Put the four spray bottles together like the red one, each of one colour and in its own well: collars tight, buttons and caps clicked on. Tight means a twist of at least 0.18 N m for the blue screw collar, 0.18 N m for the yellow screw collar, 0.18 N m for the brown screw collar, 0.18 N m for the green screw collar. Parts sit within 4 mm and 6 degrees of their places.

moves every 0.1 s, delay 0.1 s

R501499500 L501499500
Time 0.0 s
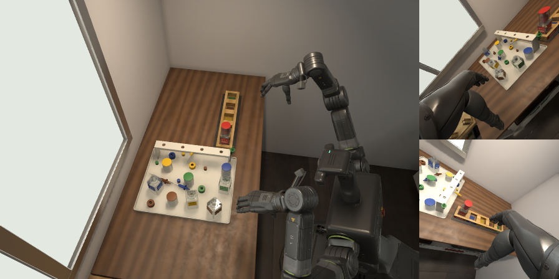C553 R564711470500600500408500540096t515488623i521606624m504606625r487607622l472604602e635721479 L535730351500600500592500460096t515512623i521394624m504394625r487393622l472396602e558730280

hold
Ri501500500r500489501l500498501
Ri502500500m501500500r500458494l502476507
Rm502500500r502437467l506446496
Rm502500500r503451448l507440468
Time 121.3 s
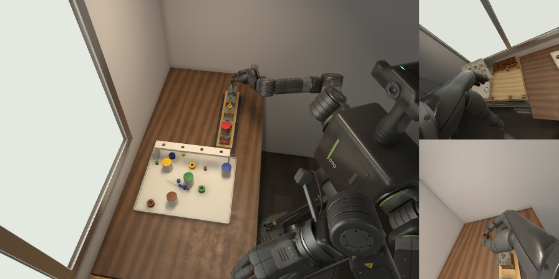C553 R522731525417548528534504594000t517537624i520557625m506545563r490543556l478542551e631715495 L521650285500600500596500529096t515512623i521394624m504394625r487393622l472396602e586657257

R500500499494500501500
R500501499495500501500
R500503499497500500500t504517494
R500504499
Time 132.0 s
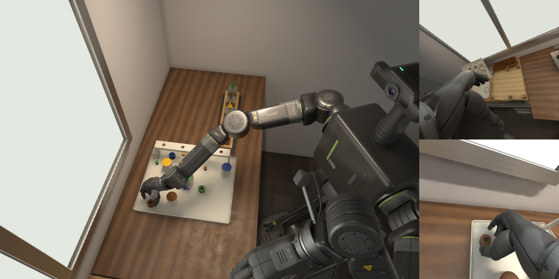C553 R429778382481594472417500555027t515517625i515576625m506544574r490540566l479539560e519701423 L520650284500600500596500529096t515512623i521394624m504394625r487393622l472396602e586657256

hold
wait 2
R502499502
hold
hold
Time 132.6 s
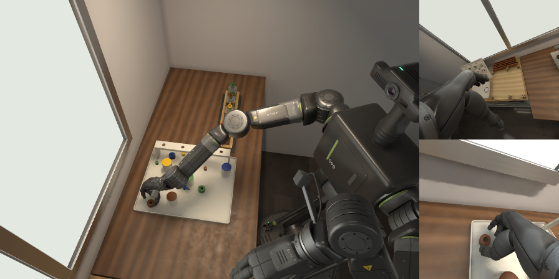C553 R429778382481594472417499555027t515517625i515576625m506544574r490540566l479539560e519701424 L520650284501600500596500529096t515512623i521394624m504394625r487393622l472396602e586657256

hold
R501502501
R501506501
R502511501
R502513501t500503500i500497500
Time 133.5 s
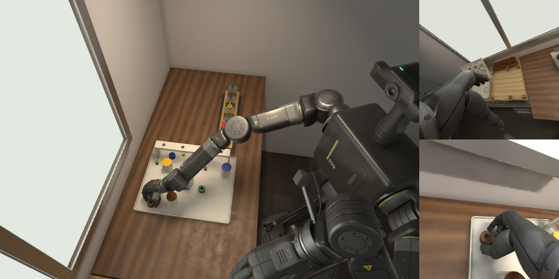C553 R429784382481594472417500555020t515523625i515572626m506544574r490540566l479539560e521706420 L520650284501600500596500529096t515512623i521394624m504394625r487393622l472396602e586657256

Rt500505500i500495500
R502499501500501500500t499502500i499497500
R502499501t500506498i500493498m500500499l500500499
Rt501513496i502487496m500500497r500500497l500500498
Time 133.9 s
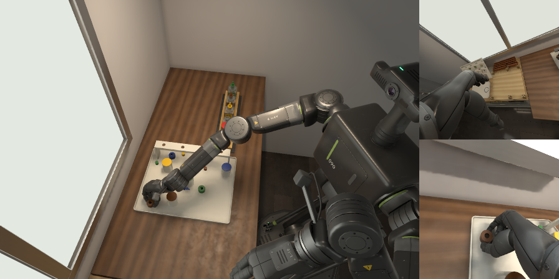C553 R429784382481594472417500556016t515525625i515569626m506544574r490540566l479539560e521706420 L520650284500600500596500529096t515512623i521394624m504394625r487393622l472396602e586657256

Rt502518495i503483495l501500497
Rt501517495m500500497r500500497
R501498501t501517495m500500497r500500497l501501497
R502493502m500500497r500500497
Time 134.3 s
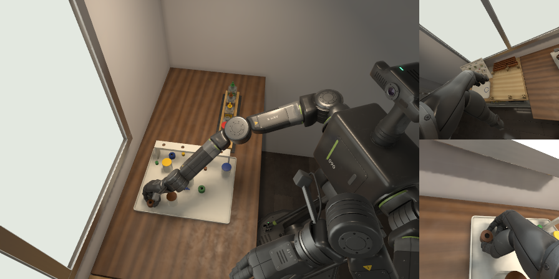C553 R429784382481594472417500556014t515527624i516567625m506544570r490540562l479539556e521706420 L520650284501600500596500529096t515512623i521394624m504394625r487393622l472396602e586657256

R503486503m500500497r500500497l500500498
R505475509500502500500m500500497r500501497l500500498e493477522
R509466514499504500500e492468530
R515461523499506500500m500500497r500501498l500501498
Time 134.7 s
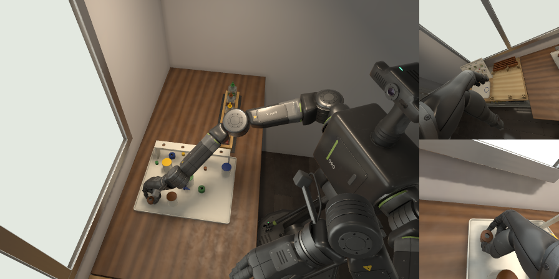C553 R431776385480594472419499558014t516527624i516567625m506544566r490540559l479540553e518697429 L520650284501600500596500529096t515512623i521394624m504394625r487393622l472396602e586657256

R521462530500508500500
R525467537500510499500
R527472540500511499500m500501498r500501499l500501499
R529476543500512499500e510480542
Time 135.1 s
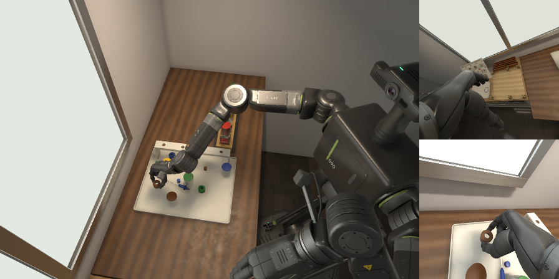C553 R440762399476594475427499568014t515527624i516567625m506544563r490541557l478541552e519685448 L520650284500600500596500529096t515512623i521394624m504394625r487393622l472396602e586657256

R530480544500512499500e512482539
R530484545500513499500r499501499l500501499e516486540
R531487546500513500500e518490539
R532489547500513500500e520494538
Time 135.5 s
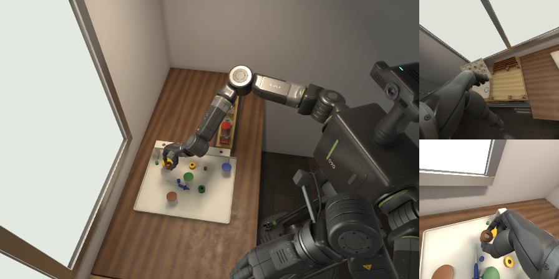C553 R452755418472594480440500580014t516527624i516567625m506545562r490542556l478542551e526679465 L520650284501600500596500529096t515512623i521394624m504394625r487393622l472396602e586657257

R532489547500513499500e522493537
R531491547500514499500e523496534
R531492547500514500500e524498533
R531494547500513500500e527500532
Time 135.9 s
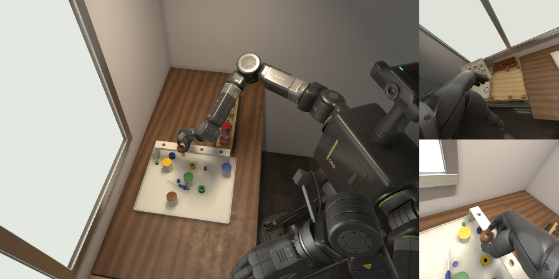C553 R465752437469594485457500590014t516527624i516567625m506545562r490542556l478542551e535677479 L520650284500600500596500529096t515512623i521394624m504394625r487393622l472396602e586657257

R532495547500513499500e529502532
R531495546500513499500e530503530
R531496546501513500500e532504528
R531496546501513500500e534505527
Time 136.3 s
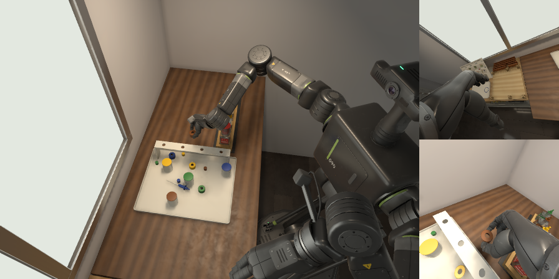C553 R477750458467594491474500597014t516527624i516567625m506545562r490542556l478542551e549678492 L520650284501600500596500529096t515512623i521394624m504394625r487393622l472396602e586657256

R531496545500513500500e534506524
R531497545500514500500
R532497546500514500500
R532497546500513499500
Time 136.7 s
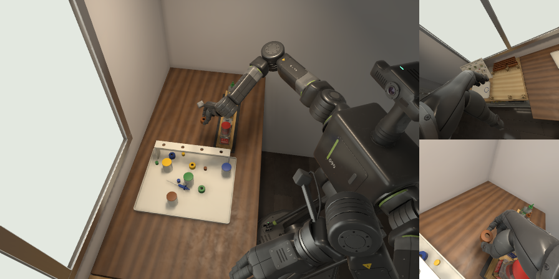C553 R490749477465594498494500600014t516527624i516567625m506545562r490542556l478542551e565681502 L520650284501600500596500529096t515512623i521394624m504394625r487393622l472396602e586657257

R531496545500513500500
R531496546501513500500
R531497546501513500500
R530497545500513500500e538512506
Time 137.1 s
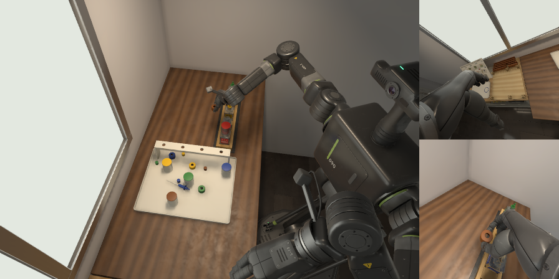C553 R503748497466594504512500599014t516527624i516567625m506545562r490542556l478542551e582685508 L520650285500600500596500529096t515512623i521394624m504394625r487393622l472396602e586657257

R530497545500514500500
R530498544500513500500
R529498543501513500500
R526499538501511500500
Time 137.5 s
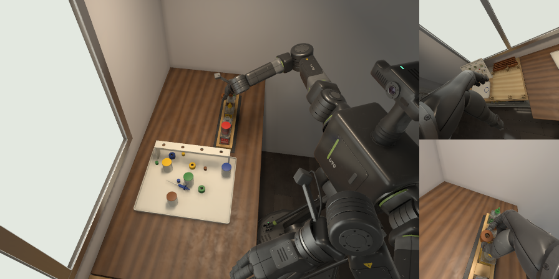C553 R515748516467594510531501595014t516527624i516567625m506545562r490542556l478542551e597689509 L520650285500600500596500529096t515512623i521394624m504394625r487393622l472396602e586657256

R521500531501509500500t502516496r500501500
R514502520500506500500
R507502510500504500500
R502501503
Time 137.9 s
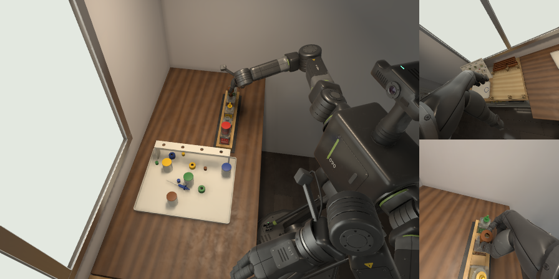C553 R522749526468594513540501592014t516527624i516567625m506545562r490543556l478542551e603689509 L521650285500600500596500529096t515512623i521394624m504394625r487393622l472396602e586657256

hold
hold
hold
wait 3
R499499497
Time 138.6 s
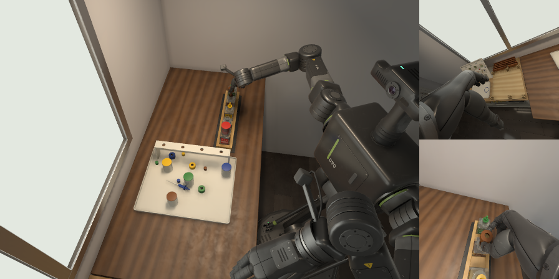C553 R522749526468594514540500592014t516527624i516567625m506545562r490543556l478542551e603689509 L520650285500600500596500529096t515512623i521394624m504394625r487393622l472396602e586657256

hold
hold
hold
hold
R501501499
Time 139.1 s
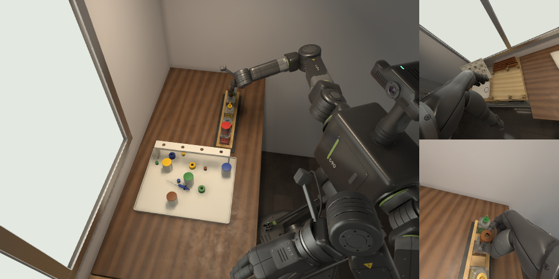C553 R521749526468594514540500592014t516527624i516567625m506545562r490543556l478542551e602689509 L520650285500600500596500529096t515512623i521394624m504394625r487393622l472396602e586657256

R501503499
R501504499
R500504499e500502500
R500505498e500502500
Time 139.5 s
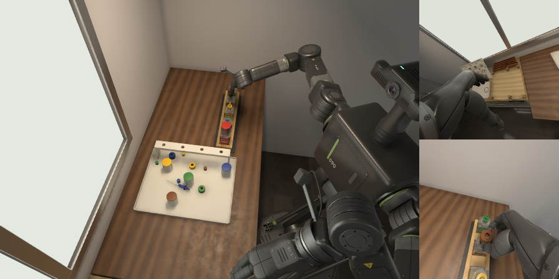C553 R522751526468594514540500592014t516527624i516567625m506545562r490543556l478542551e602690509 L520650285500600500596500529096t515512623i521394624m504394625r487393622l472396602e586657256

R500505499e499502500
R500504499
R500504499
R500504499
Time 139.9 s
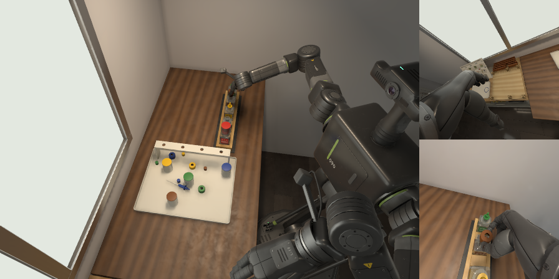C553 R522753525468594514540500592014t516527624i516567625m506545562r490543556l478542551e602690509 L520650285500600500596500529096t515512623i521394624m504394625r487393622l472396602e586657257

R500505499
R500505499
R500505499
R500505499
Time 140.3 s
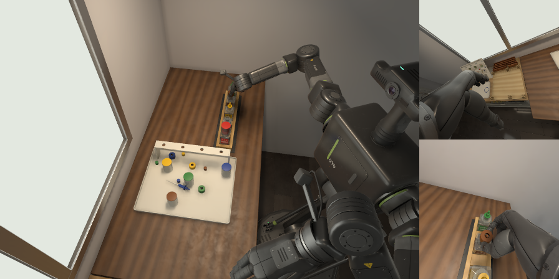C553 R522756525468594514540500592014t516527624i516567625m506545562r490543556l478542551e601690509 L520650285500600500596500529096t515512623i521394624m504394625r487393622l472396602e586657257

R500505499
R501505499
R501505499
R500497499
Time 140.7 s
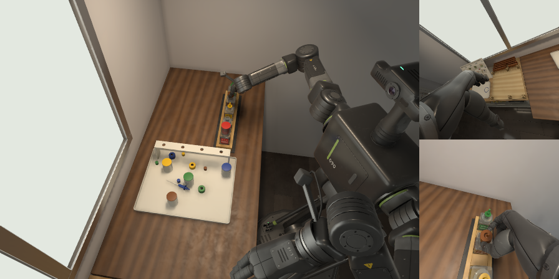C553 R522758525468594514540500592014t517527624i516567625m506545562r490543556l478542551e600690509 L520650284500600500596500529096t515512623i521394624m504394625r487393622l472396602e586657257

hold
hold
hold
hold
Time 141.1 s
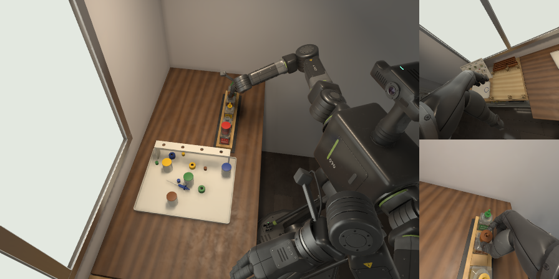C553 R522757526468594514540500592014t517527624i516567625m506545562r490543556l478542551e600689509 L520650285500600500596500529096t515512623i521394624m504394625r487393622l472396602e586657257

hold
R500498498500502500500
R500499498500507500500
R500499498500508500500
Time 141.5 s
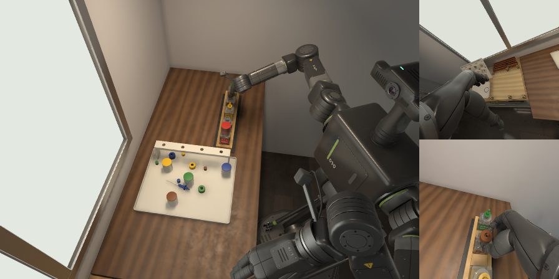C553 R522757525469594515544500590014t517527624i516567625m506545562r490543556l478542551e599689509 L521650285500600500596500529096t515512623i521394624m504394625r487393622l472396602e586657257

R500499498500503500500
R501499499500496500500t500516496i502483495
R501499500501489500500
R501499501501487500500
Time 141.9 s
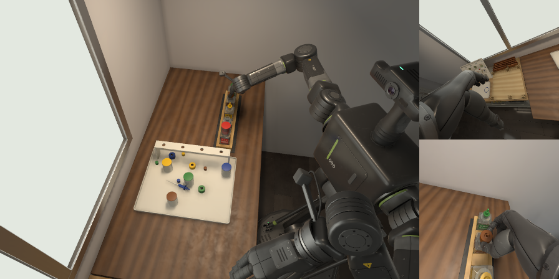C553 R522757525468594514541500591014t516526624i516567625m506545562r490543556l478542551e600689509 L520650285500600500596500529096t515512623i521394624m504394625r487393622l472396602e586657257

R500499501500490500500
R499499500500497500500
R499500499500505500500
R498500498500511500500
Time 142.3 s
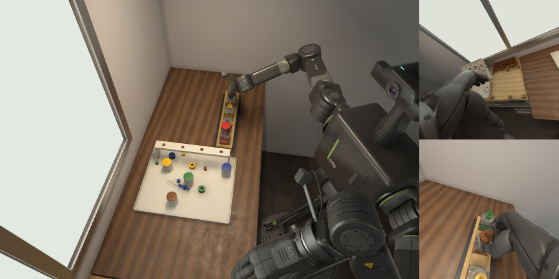C553 R522757526468594512535500594014t516526624i516567625m506545562r490543556l478542551e602689509 L521650285500600500596500529096t515512623i521394624m504394625r487393622l472396602e586657257

R499499497500513500500
R500499496500510500500
R501500498500503500500
R502500500500495500500
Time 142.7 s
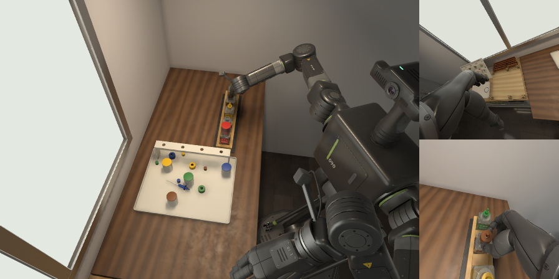C553 R521758525469594516547500588014t515526624i516567625m506545562r490543556l478542551e597689509 L520650285500600500596500529096t515512623i521394624m504394625r487393622l472396602e586657257

R502500501500489500500e515505499
R501500501500487500500
R499500500500490500500
R499501499500497500500
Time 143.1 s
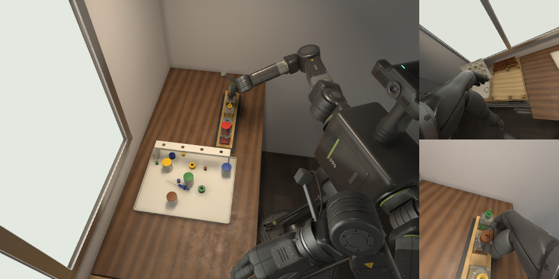C553 R522758526468594511533500594014t516526624i516567625m506545562r490543556l478542551e603690509 L521650285500600500596500529096t515512623i521394624m504394625r487393622l472396602e586657256

R499501498500505500500
R499501498500508500500
R499501498500506500500
R499501499
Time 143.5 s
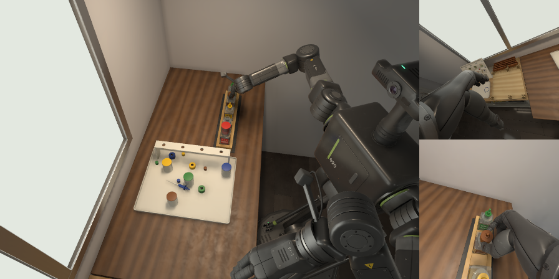C553 R522758525468594514540500592014t516526624i516567625m506545562r490543556l478542551e600690509 L520650284500600500596500529096t515512623i521394624m504394625r487393622l472396602e586657256

hold
hold
R500499499
hold
hold
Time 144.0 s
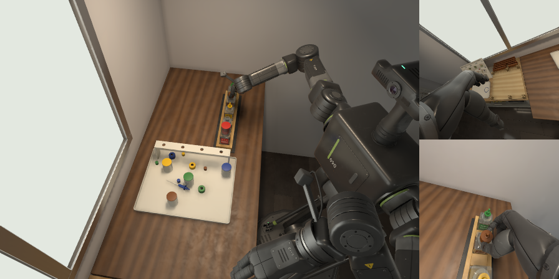C553 R522758525468594514540500592014t515526624i516567625m506545562r490543556l478542551e600690509 L520650285500600500596500529096t515512623i521394624m504394625r487393622l472396602e586657256

hold
R500499499
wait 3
R499500499500499500500t501513497i501488497
R499501499t500504499i500496499
Rt500499500i500501500
R500501499500501500500t500499500
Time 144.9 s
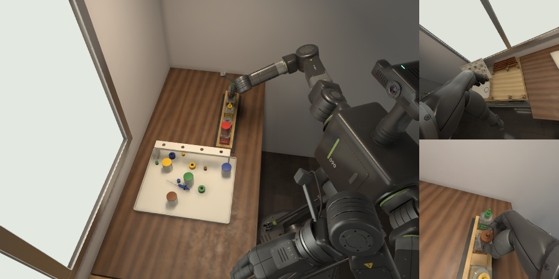C553 R522758525468594513539500592015t515526624i515568625m506545562r490543556l478542551e600689509 L521650285500600500596500529096t515512623i521394624m504394625r487393622l472396602e586657256

Rt500498500i500501500
Rt500498500i500502500
R499495499500498500500t500494500i500505500m500500502r500499501l500499501
R500491499500494500500t500495500m500499506r500500503l501497503
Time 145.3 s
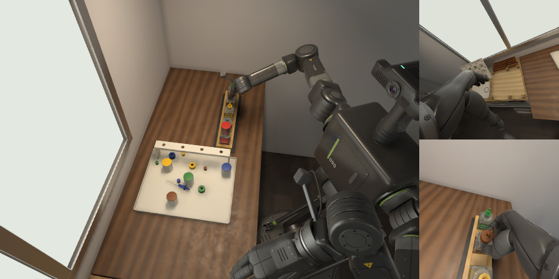C553 R522759525468594513540500592019t515523624i515570625m506545562r490543556l478542551e600689509 L520650285500600500596500529096t515512623i521394624m504394625r487393622l472396602e586657256

R501485499501488500500t500497500m500498507r500499504l501498505
R501481500501483500500m500499507r500497505l500499503
R501480500500478500500m500500506r500497504l500501504
R501482501500476500500r500498503l500500503
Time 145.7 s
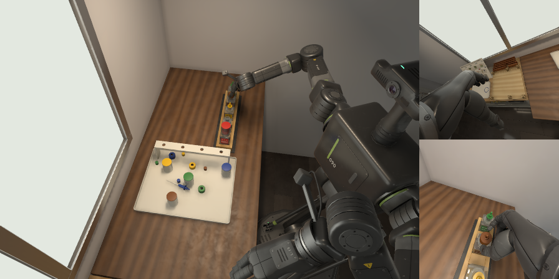C553 R522752525467594508522500598024t515519624i516574625m506543571r490540561l478540555e610689509 L520650285500600500596500529096t515512623i521394624m504394625r487393622l472396602e586657256

R500487501500481500500r500500502e524500496
R500492500500487500500r500500502l500500501e516501497
R499496499500493500500l501500501
Rr500501502
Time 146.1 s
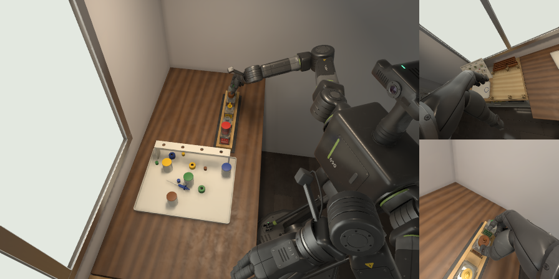C553 R522748526466594499497500600025t515519624i516574625m506543574r490539564l478540558e617689507 L521650285500600500596500529096t515512623i521394624m504394625r487393622l472396602e586657257

hold
Rl500499501
hold
Rt500497501i500505501m500500505
Rt500488502i502515502m499502521
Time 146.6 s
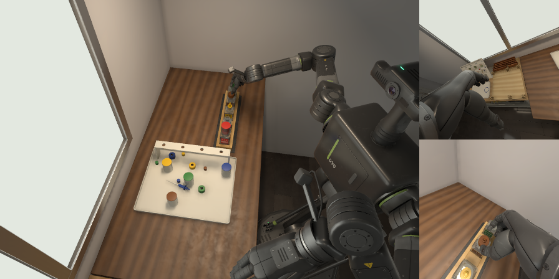C553 R522748525466594499496500600025t515519624i516574625m506543574r490540566l478539559e617689507 L520650285500600500596500529096t515512623i521394624m504394625r487393622l472396602e586657257

Rt500477501i504521501m498522542
Rt500475498i507524498m500555543
Rt500482496i506517497m501553526
Rm502536507
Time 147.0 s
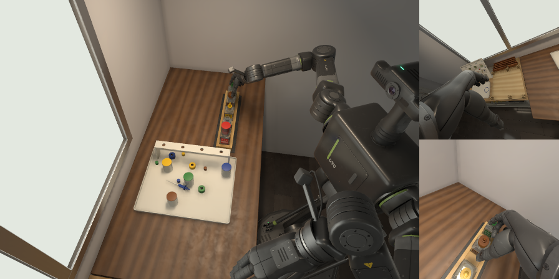C553 R522748526466594499496500600082t515494625i521601626m505581624r490540566l478539559e617689507 L520650285500600500596500529096t515512623i521394624m504394625r487393622l472396602e586657257

Rt500496499m501516500
hold
hold
R500498499500496500500t500508502i500497501m500498500
